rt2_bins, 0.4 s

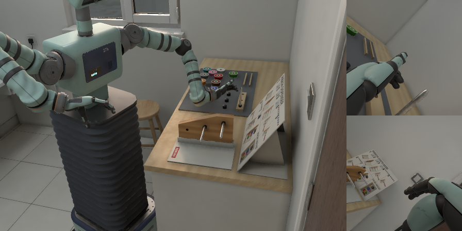R 397 -302 340, 35 36 -87, 61 61 50, 81, tips 13 -10 103, 18 89 104, 3 90 105. L 495 511 110, 97 24 3, 24 -97 5, 0, tips 54 -80 67, 19 -67 88, 4 -71 93. Base. Camera 1145 -892 875, -52 69 -51, 81 58 -5

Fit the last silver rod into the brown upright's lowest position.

0 128 128 128 128 128 128 0 128 128 128 128 128 128 128 128 128 155 128 127 128 126 128 255 128 128 128 128 128 128 128 128 128 128 128 128
